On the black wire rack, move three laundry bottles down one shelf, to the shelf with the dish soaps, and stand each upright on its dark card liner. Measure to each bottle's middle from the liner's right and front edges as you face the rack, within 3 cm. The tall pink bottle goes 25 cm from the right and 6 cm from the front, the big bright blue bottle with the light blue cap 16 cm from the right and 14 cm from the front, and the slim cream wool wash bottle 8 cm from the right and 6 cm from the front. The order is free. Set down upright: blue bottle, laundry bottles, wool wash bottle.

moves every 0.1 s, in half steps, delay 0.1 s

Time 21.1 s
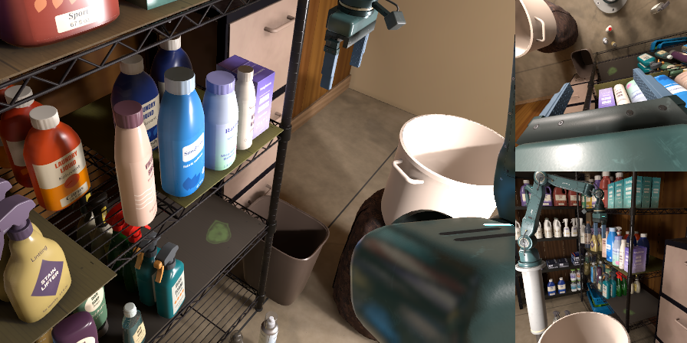C541 R549610453500600500441500419110

hold
R492500497502500504500
R479500492507498511500
R463502484513498520500
R451502477519498526492
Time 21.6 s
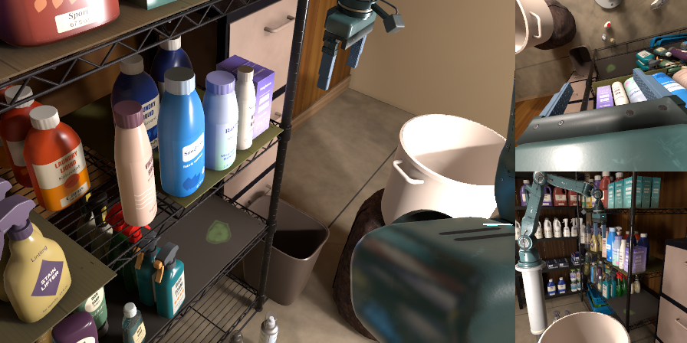C541 R545611451493600505442500419110

R443502474522496530500
R439500474522496533483
R439500474523496535500
R440498472523496535475
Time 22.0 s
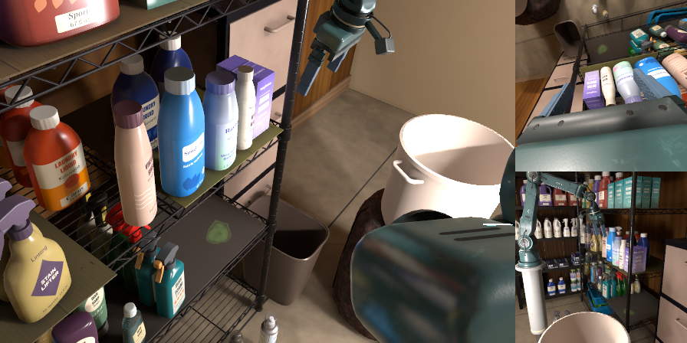C541 R534611446472594519444500417094

R441498473521496534500
R440498472521496534500
R440498472521498534500
R440496472521498534500
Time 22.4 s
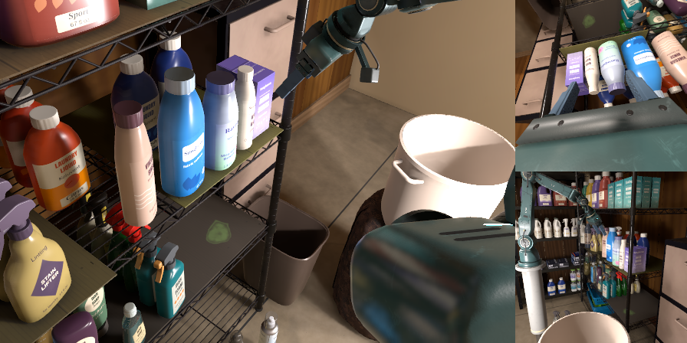C541 R520611440449580533446500416085

R441496473521498534500
R441496473521496534500
R442494471521498534500
R441494470521498534500
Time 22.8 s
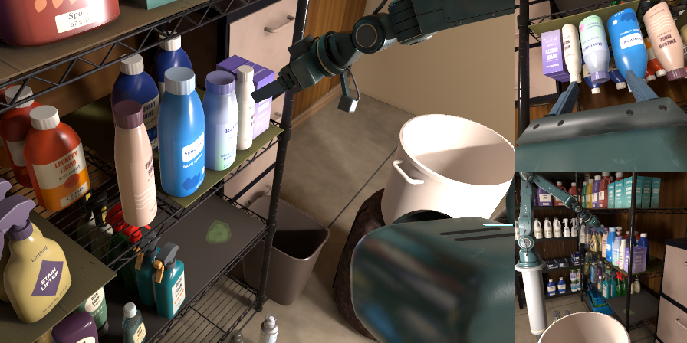C541 R510610435434563541447500415085

R442494471521498534500
R442494471521498534500
R444494470520498536500
R444492470520498536500
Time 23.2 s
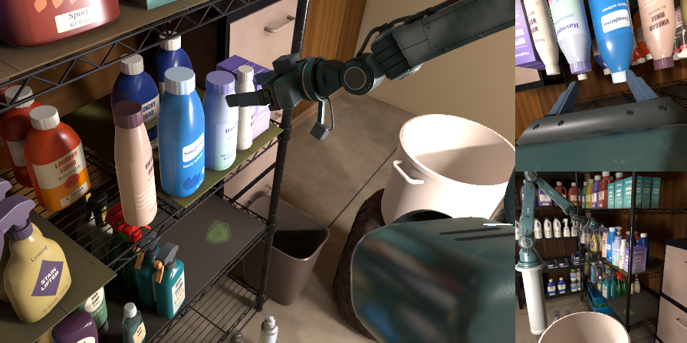C541 R499609429422540548448500415085

R453492473519500530500
R462494479517500525500
R473496483512500519500
R485496491
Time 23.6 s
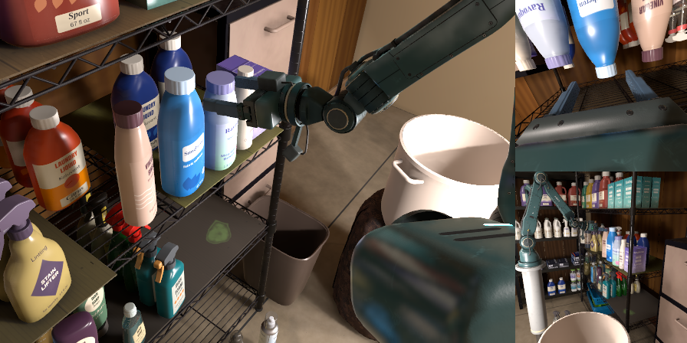C541 R491608425416520551448500414085

R492496495501500506500
hold
R500500500502500501500
hold
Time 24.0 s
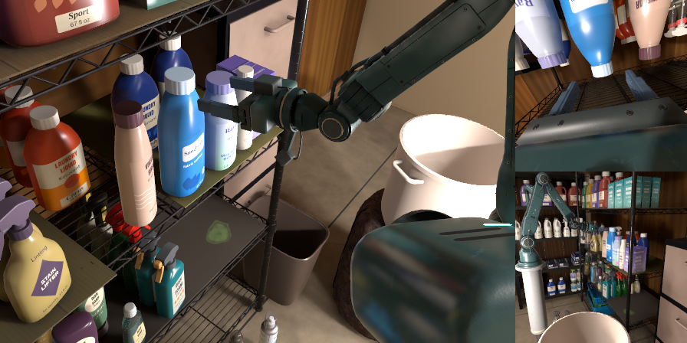C541 R490607424416517551448500414085

R500502500
hold
R496500502
R481502512501500503500
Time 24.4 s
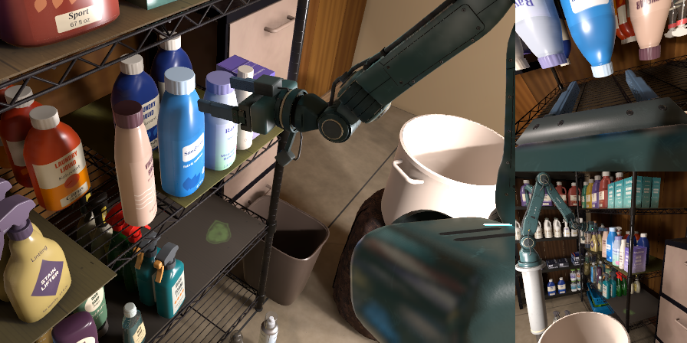C541 R490607424416517551448500414085

R459504524503500507500
R434506539505500510500
R418506548507500511500
R422508546507500511500
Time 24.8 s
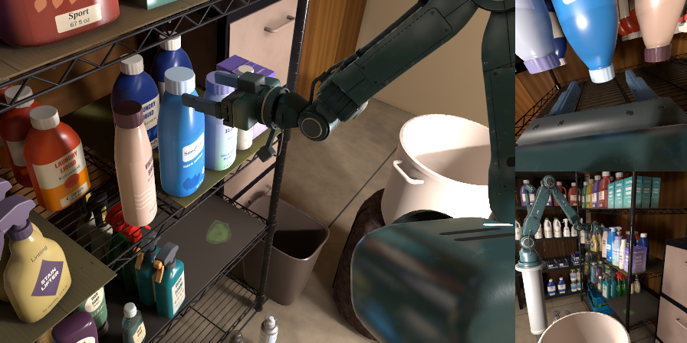C541 R478608431415511551448500414085

R435506537506500509500
R453504527505500508500
R464502520503500507500
R481502512
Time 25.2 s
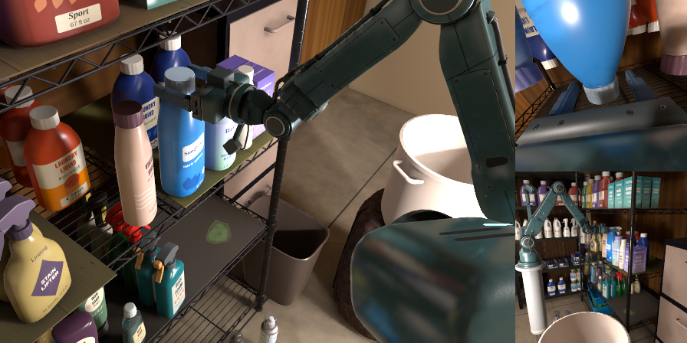C541 R468609438415504552448500414085

hold
hold
R500500500500500500460
R500500500500500500460
R500500500500500500460
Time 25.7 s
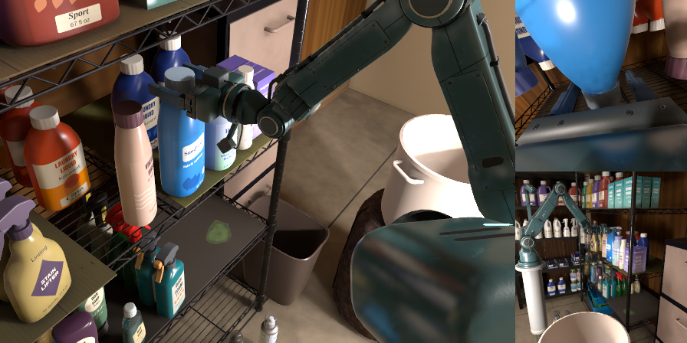C541 R467609438415503552448500414083

R500500500500500500460
R500500500500500500460
R502500501500500500490
R502498501500500500490
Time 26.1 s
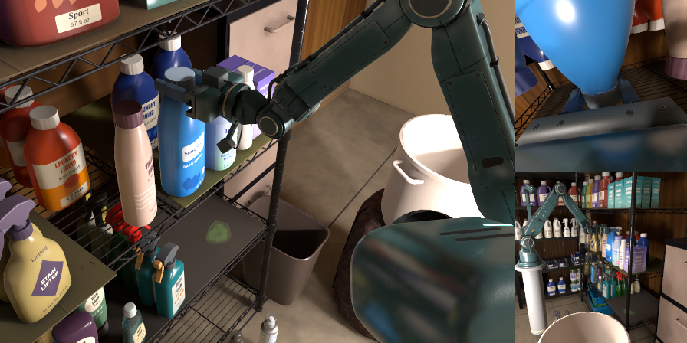C541 R467609438415503552448500414052

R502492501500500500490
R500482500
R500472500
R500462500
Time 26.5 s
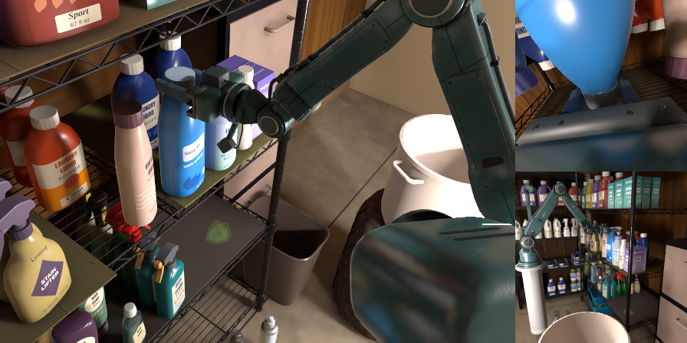C541 R467609438415504552448500414052

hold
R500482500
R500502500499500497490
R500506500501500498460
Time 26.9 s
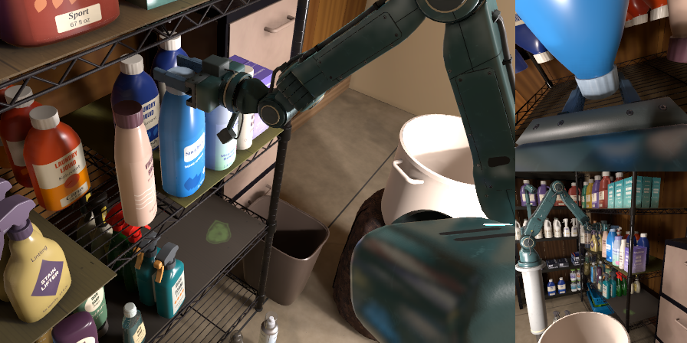C541 R467604438414503552448500414054

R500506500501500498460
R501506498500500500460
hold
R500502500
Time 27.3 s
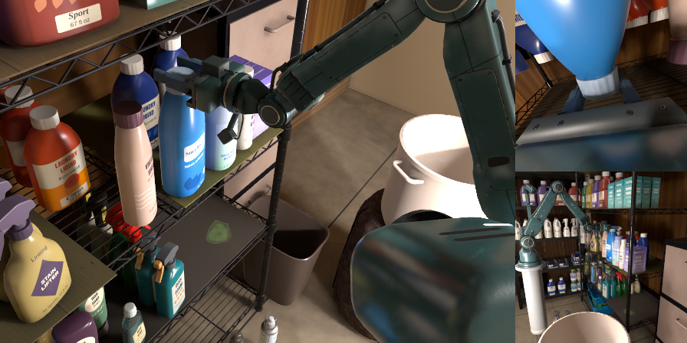C541 R467604438414503552448500414054

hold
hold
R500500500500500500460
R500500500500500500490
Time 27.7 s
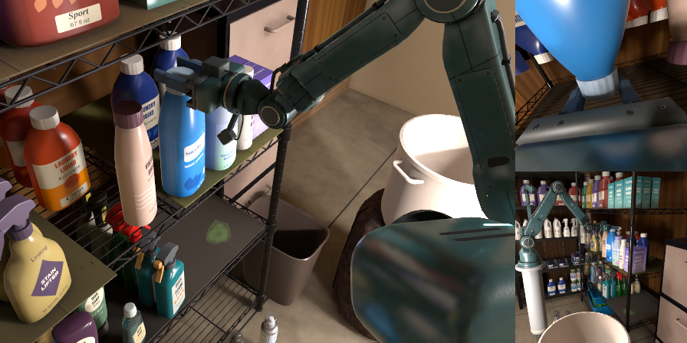C541 R467605438414503552448500414052

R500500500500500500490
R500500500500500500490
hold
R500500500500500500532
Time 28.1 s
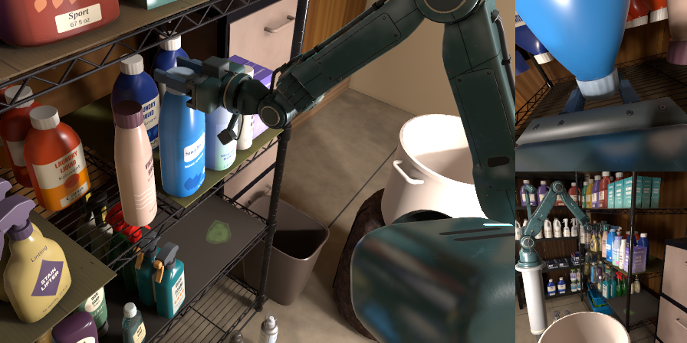C541 R467605438414503552448500414052

hold
hold
hold
hold
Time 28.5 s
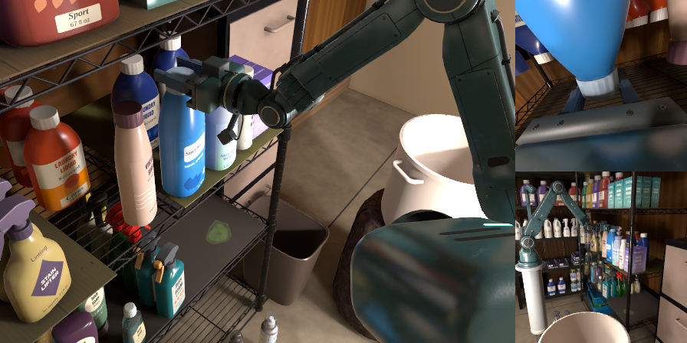C541 R467605438414503552448500414073

hold
R500502500
R500512500
R500522500
R500526500
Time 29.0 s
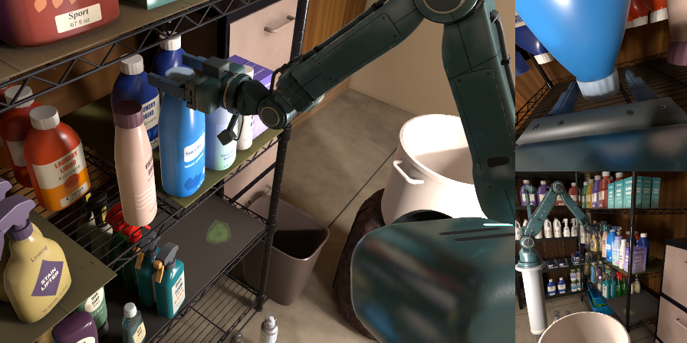C541 R467606438414503552448500414084

R500522500
R500514500
hold
hold
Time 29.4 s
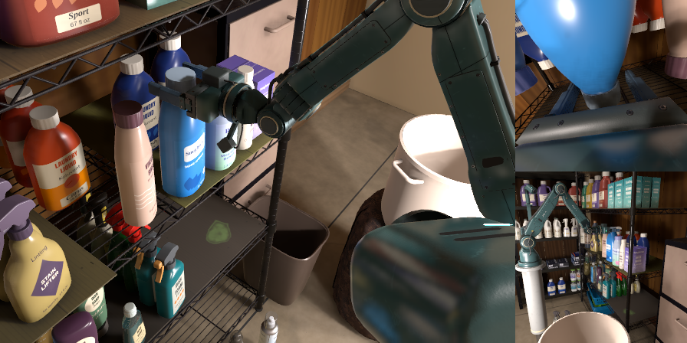C541 R467610438414503552448500414084

R500500500498500499460
R500500500498500499460
R500498500500500500460
R500500500
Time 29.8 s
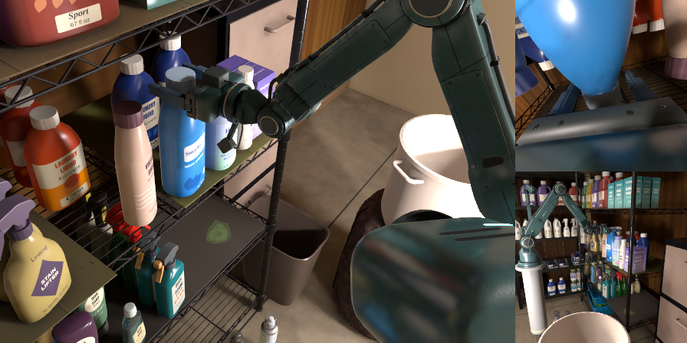C541 R467609438414503552448500414061

R500500500500500500460
R500502500500500500460
R500500500500500500490
R500492500500500500490
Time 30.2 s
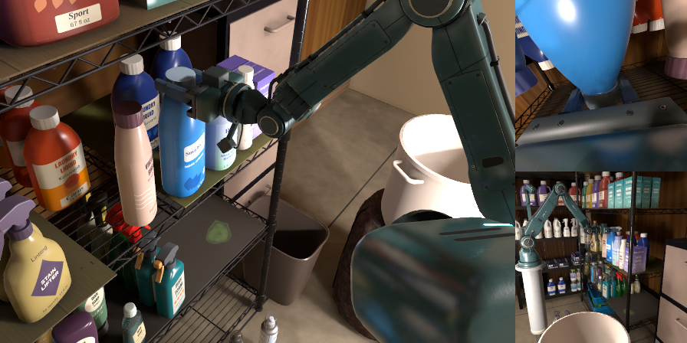C541 R467609438414503552448500414052

R500482500500500500490
R500472500
R500464500
R500470500
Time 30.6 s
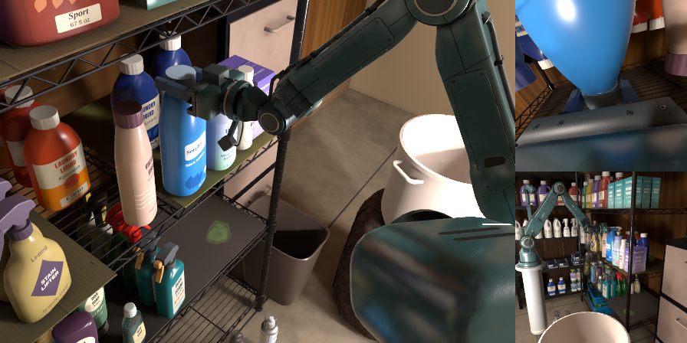C541 R467607438414504552448500414052

R500480500
hold
hold
hold
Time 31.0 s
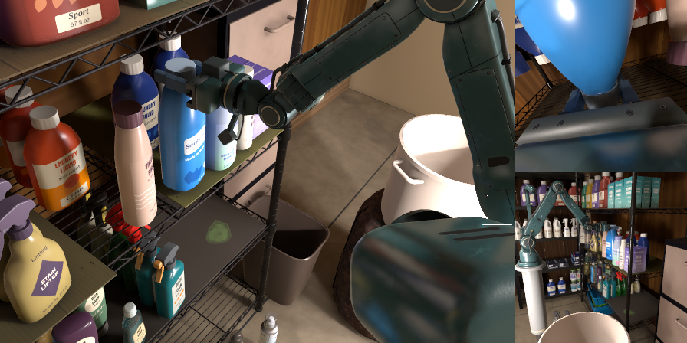C541 R467605438414504552448500414052

hold
hold
R503494499
R515492491
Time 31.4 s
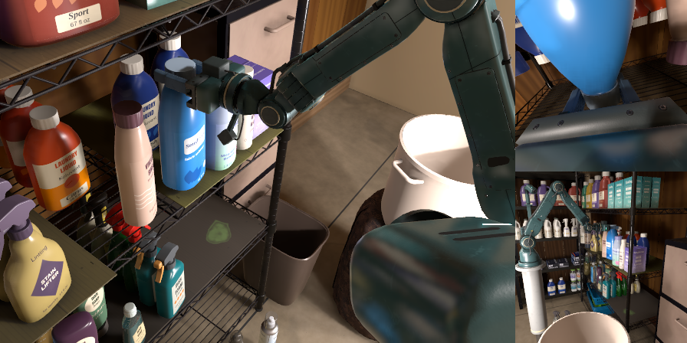C541 R467605438414503552448500414052

R536488480
R563486466
R584486460499502497500
R595492460
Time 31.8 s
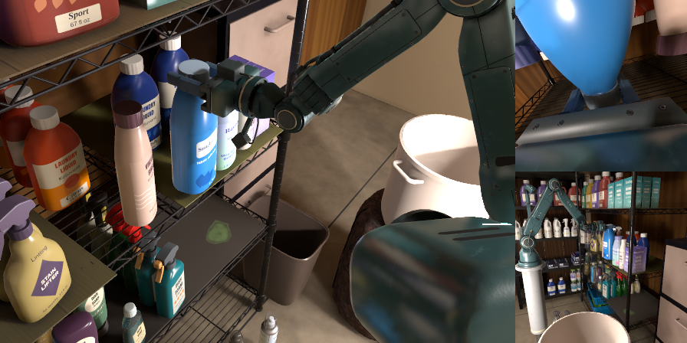C541 R478603432415504552448500414052

R595502465499504497500
R580520477498506499500
R564540488498506499500
R547568503501506503500
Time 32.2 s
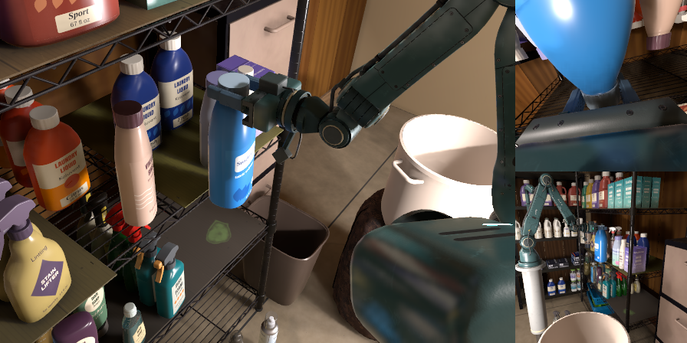C541 R495608427417505555445500416052

R537592513502506501500
R527608521502508501500
R520612524502508501500
R519614526501508503500
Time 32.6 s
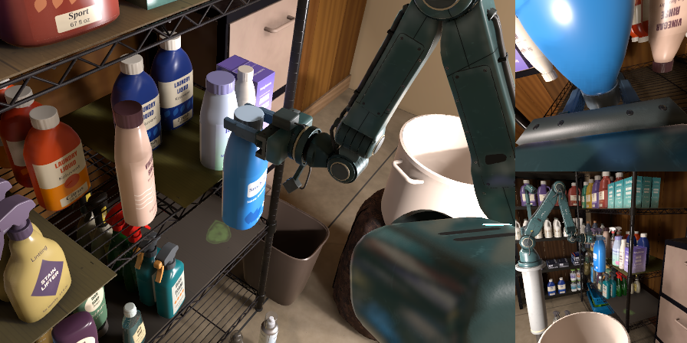C541 R500627430419504559441500419052

R517610525500506500500
R516610527500506500500
R516610527500508500500
R515612526500508500500
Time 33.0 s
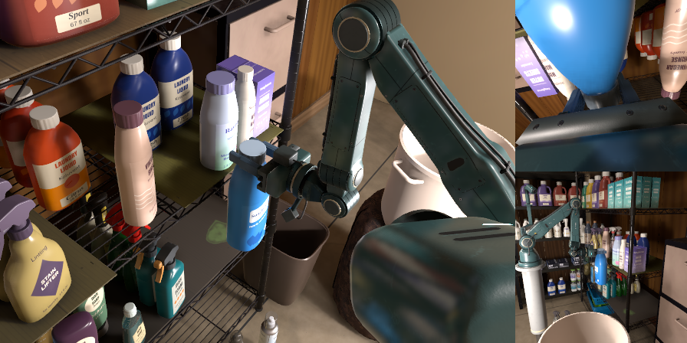C541 R503650435422504562438500422052

R514612527500506500500
R514612527500506500500
R511610528500506500500
R505606534500508500500
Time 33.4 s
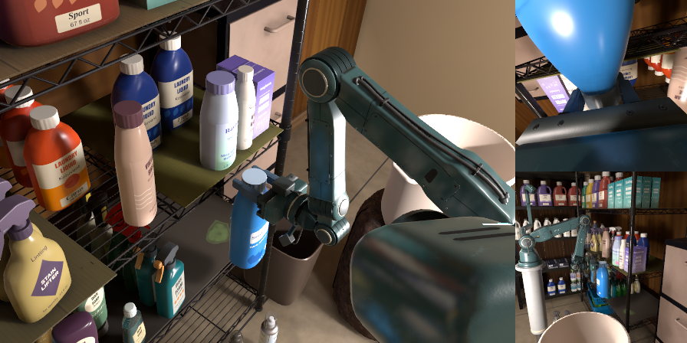C541 R506673441424503565434500424052

R496598540500506500500
R479578548500506500500
R464560558
R446542572500504500500
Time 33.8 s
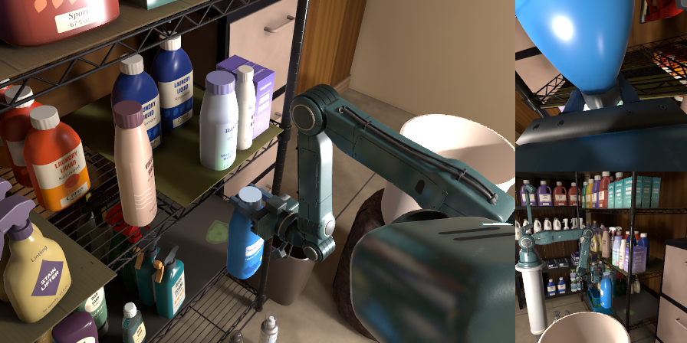C541 R502691450427503568432500427052

R432532583
R423520586
R418512586
R417506585
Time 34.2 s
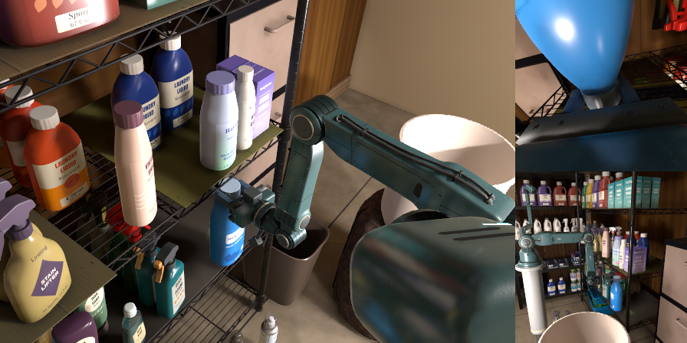C541 R488697467428503569431500428052

R416498582
R426494574500500500500
R440492559
R458498537
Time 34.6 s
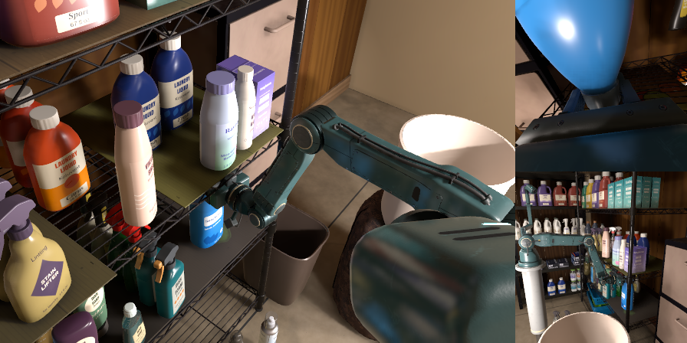C541 R474698481428503569430500428052

R475504522
R489512510
R496512502
hold
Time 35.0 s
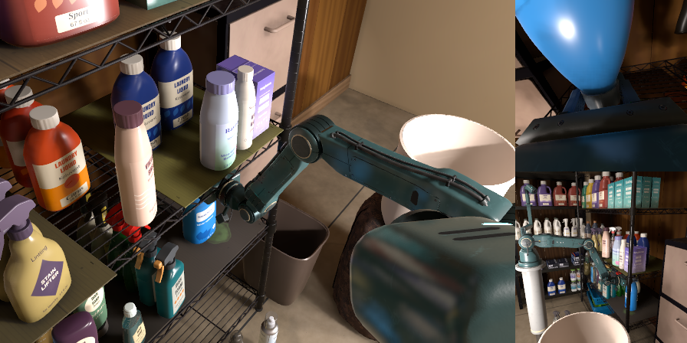C541 R471701484428503569430500428052

R498502499
hold
hold
R501502498
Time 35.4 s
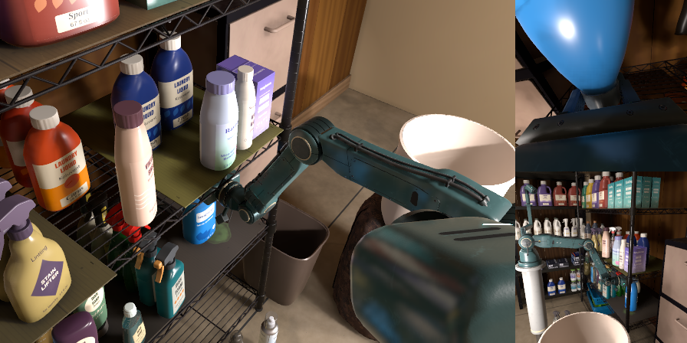C541 R471701484428503569430500428052

R501506498500500500528
hold
hold
hold
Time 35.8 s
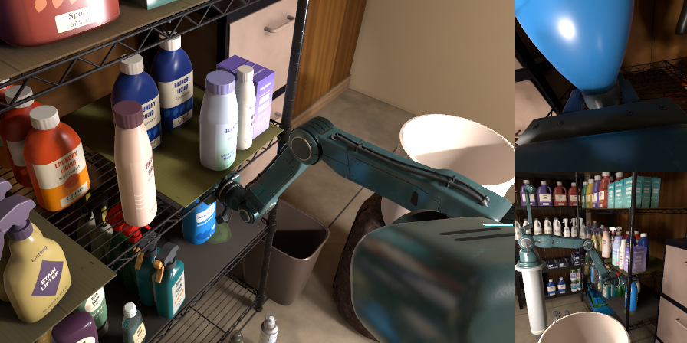C541 R471701484428503569430500428053

hold
hold
R510500492
R527500475
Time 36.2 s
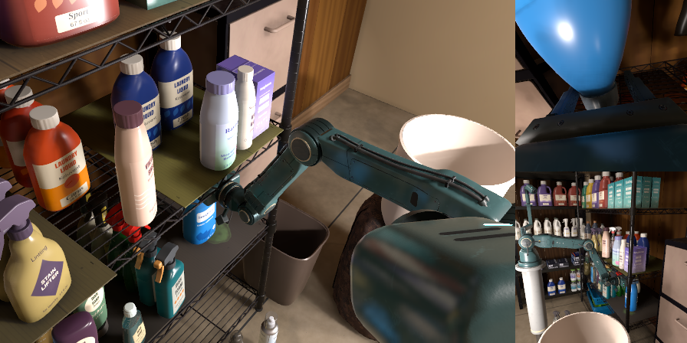C541 R471702484428503569430500428080

R546498449502500501500
R561498425502498501500
R564494408502496501500
R562490400500494500500
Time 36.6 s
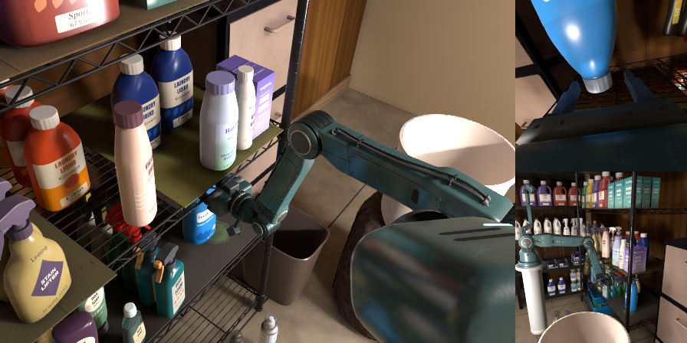C541 R482701470427503569431500427080

R555482396500492500500
R552474393498492499500
R548464396498490496500
R544458398496490495500
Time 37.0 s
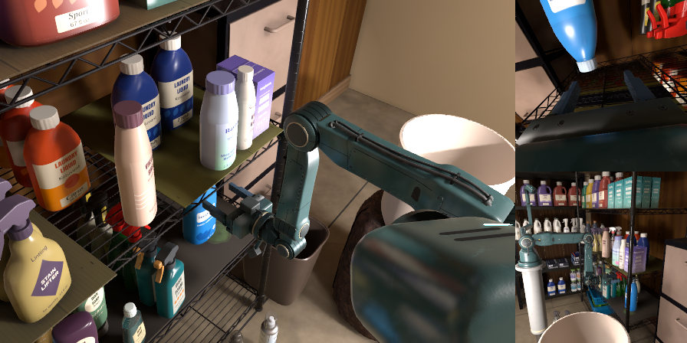C541 R493696450424505565435500424080

R537448403496488495500
R526436405496488495500
R509420416498486496500
R491406431498486496500
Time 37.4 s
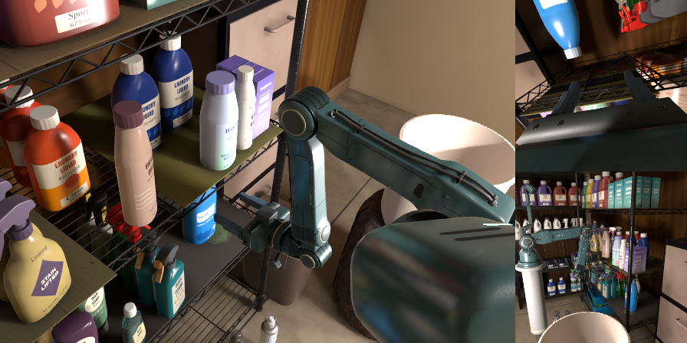C541 R498684432419510558441500419080

R475396445498486496497
R467394454499486497497
R463394458499488497500
R461394460499488497500
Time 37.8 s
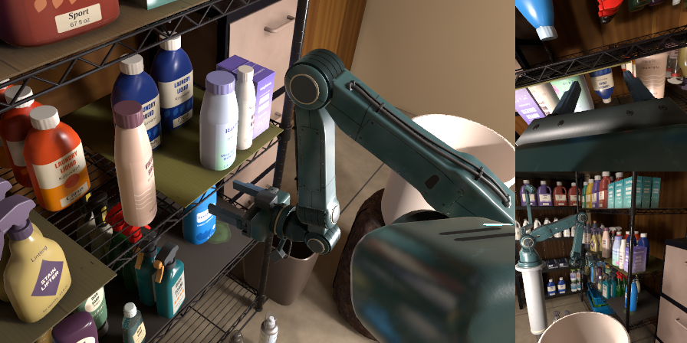C541 R493664422415512551449500414077

R461392460498488499500
R461392460498488499500
R461392460499488497500
R460392461498488496500
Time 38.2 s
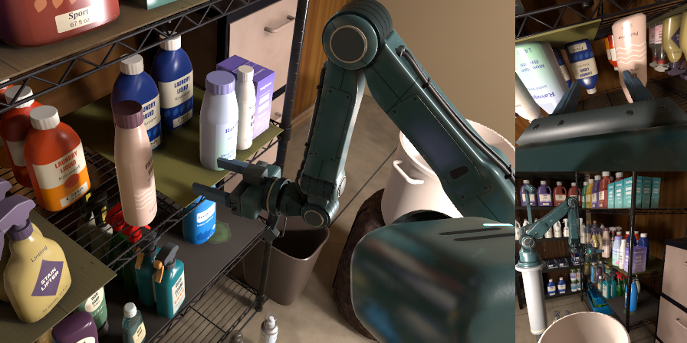C541 R485643414411514544456500410077

R460392461498488496500
R461392460499488497500
R465400462499490497500
R467410466498492499500
